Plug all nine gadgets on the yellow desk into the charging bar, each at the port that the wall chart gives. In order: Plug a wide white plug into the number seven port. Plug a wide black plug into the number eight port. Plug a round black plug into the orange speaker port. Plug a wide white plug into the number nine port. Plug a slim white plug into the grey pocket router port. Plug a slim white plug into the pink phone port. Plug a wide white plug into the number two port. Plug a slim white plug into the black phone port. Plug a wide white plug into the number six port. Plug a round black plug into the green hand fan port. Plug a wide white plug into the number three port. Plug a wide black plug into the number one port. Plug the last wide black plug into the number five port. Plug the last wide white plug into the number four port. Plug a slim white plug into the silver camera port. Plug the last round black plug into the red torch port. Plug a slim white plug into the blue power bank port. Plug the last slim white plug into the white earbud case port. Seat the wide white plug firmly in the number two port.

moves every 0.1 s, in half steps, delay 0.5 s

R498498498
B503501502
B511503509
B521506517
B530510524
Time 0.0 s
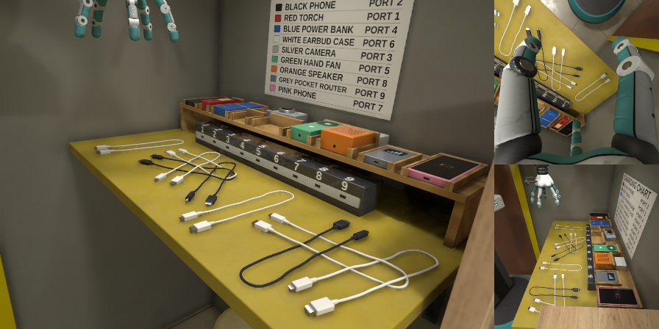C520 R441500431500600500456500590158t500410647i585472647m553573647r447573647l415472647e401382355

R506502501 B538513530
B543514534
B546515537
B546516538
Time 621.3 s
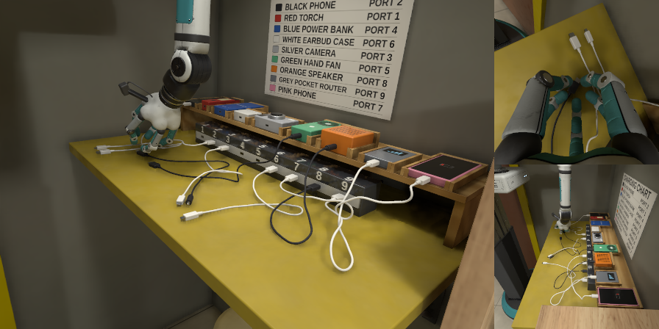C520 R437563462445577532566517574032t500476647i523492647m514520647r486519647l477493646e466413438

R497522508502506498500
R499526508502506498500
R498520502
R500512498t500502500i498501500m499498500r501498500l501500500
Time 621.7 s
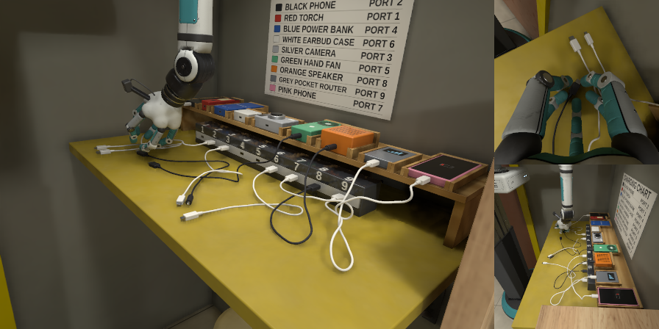C520 R437563462443577530565520573032t500476647i523492647m514520647r486519647l477493646e466414439

R507512493t500505500i495502500m497495500r504495500l505501500
R513516489t500508500i491503500m495493500r505493500l507503500
R511514491t500510500i494502500m497496500r501496501l507504501
R504510496t500505500i494502499m496495499r499496501l500503502
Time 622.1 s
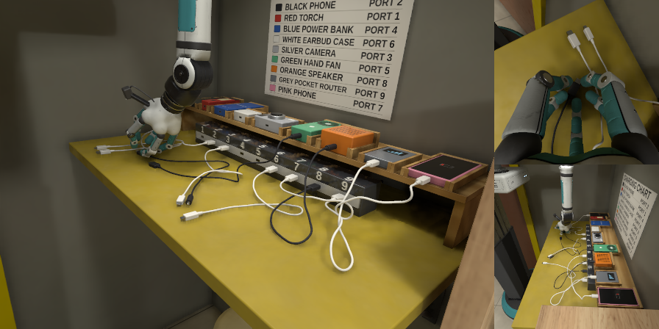C520 R436568464444577532568520571032t500476647i523492647m514520647r486519647l477493646e466419440

R500508498t500504500i495501500m497496500l500503503
Rt500503498i494502498m496495498r498497500l498503500
R498506498t500506496i492503495m495493495r500495498l502504498
R498506498t500507497i492503496m494493495r500494498l502505498
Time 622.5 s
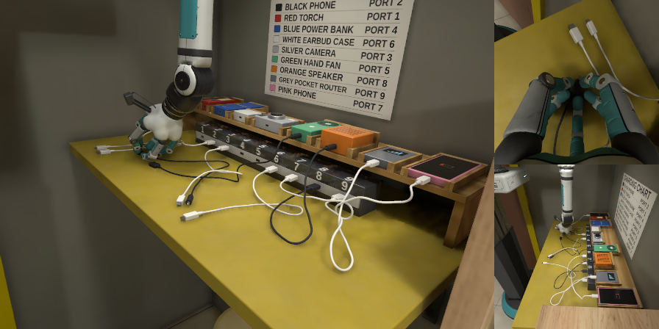C520 R438571463444577532568519571018t500482647i518494647m511515647r495513645l487492644e468422438

Ri494502497
hold
Rt500506497
hold
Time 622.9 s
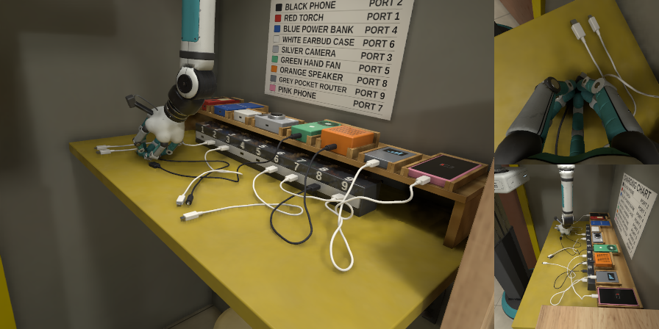C520 R439572463445577532568519571010t500486647i511496646m509512647r497509644l492494644e468422438

hold
hold
R498502498
R498498498
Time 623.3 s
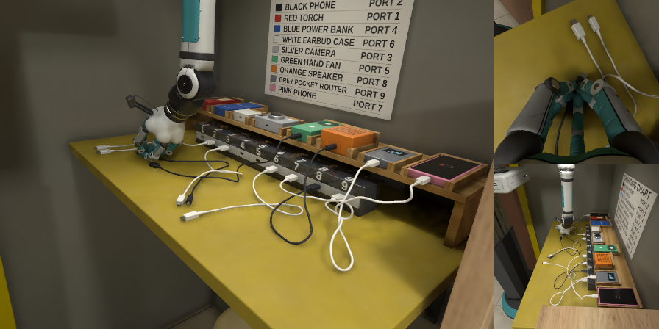C520 R439572463444576532568520571009t500486647i509497645m509510646r497509644l492495644e468422438

R498490498
R500484496t500507496i495502497m494493495r501494497l503504497
R500480496t500504498i498501499m497496498r500496498l502503499
R498480498
R496480500
R498482500t500503499i499500500m498497498r500496499l501502499
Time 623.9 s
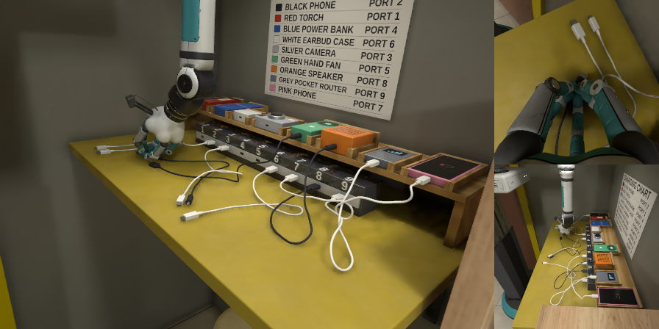C520 R438571463444577532568519571008t500487646i508497644m507510646r496509645l491495644e468421438

R500488498t500504498i498501499m497496497r501495498l503502498
Rt500505497i497501498m496495496r502494497
Rt500506497i496502498m496494497r503494497l505503497
R498498498t500505498i498501499m498495498r501495498l503502498
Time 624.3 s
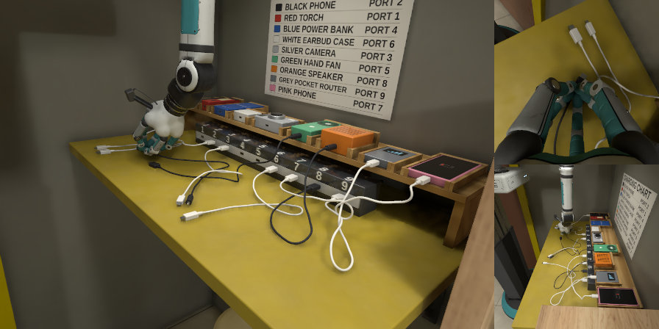C520 R438567463445577532568519571008t500487646i508497645m508510646r495510645l490496645e467417438

Ri498501499
R500496500500506500500l504502498
R500494502500514500500i497501498m497495497r502495497
R499492506500524500500
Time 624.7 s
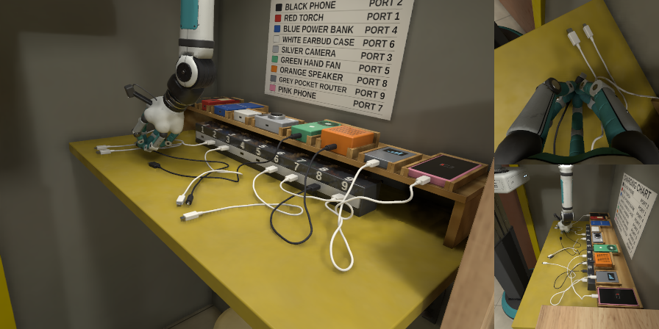C520 R438566463445577532568519571007t500487646i508497644m506510645r496509645l490496645e467416438

R499490510500532500500t500504498i499501499m497497498r501496498l503502499
R499488512500536500500
R501488512500536500500
R499488510502536500500
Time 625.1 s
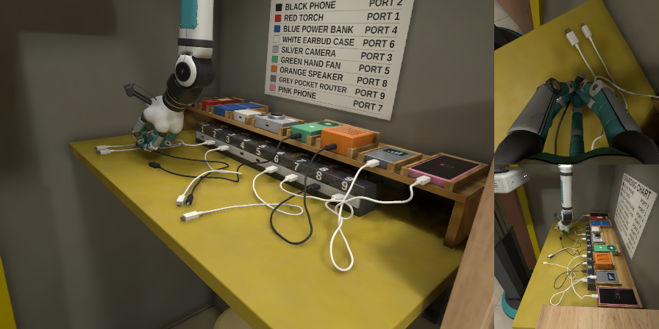C520 R438565464446577535572520567007t500488647i508497645m507509646r495509646l490495645e467415438

R499488510502538500500
R499488512500538500500
R501490512500536500500
R503492512502536500500
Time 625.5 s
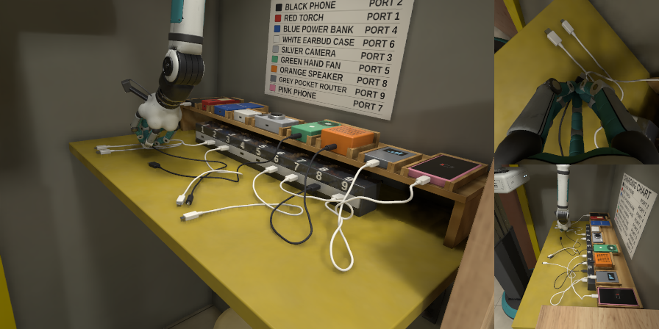C520 R439563467457577547586520546008t500487647i509497645m507510646r495509646l490496646e466413438

R505494511500538500500
R507496509500538500500
R509498509502536500500
R511500507500536498500
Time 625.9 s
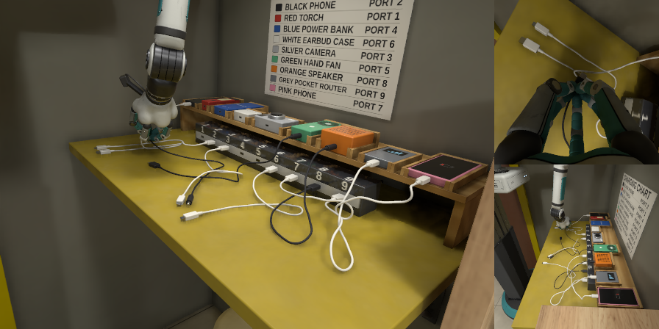C520 R439561471472577557596520520008t500487647i509497645m507510646r495509646l490496646e464412440

R511500507500538498500
R511500509500538500500
R511500509500538500500i497501499m497496498l504502498
R511500509500538498500i498501499m497497498l503502498
